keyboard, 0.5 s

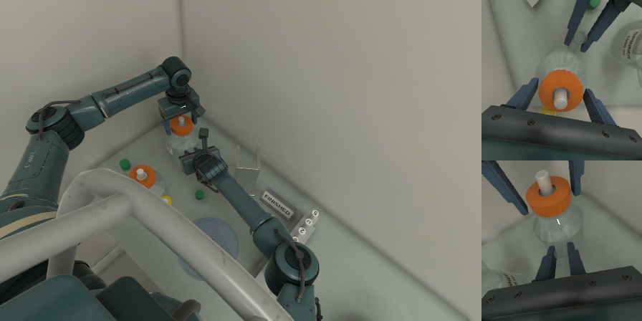R -67 730 496, -34 64 68, 89 0 45, 21. L -106 685 569, 1 100 1, -82 1 -57, 81. Base. Camera 846, 10 83 55, 99 -12 0

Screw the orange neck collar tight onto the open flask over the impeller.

R> x5 L> w1 x24
